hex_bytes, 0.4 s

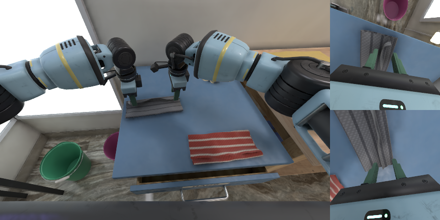R 44 405 410, -1 100 6, -16 -6 98, 40. L -133 406 379, 0 100 4, -17 -4 98, 40. Base. Head 0 52. Camera 572, 0 79 62, 100 0 0

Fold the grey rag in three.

7FF7FC7E2800800800A2B7FB7F87EB800800800A38800800800800800
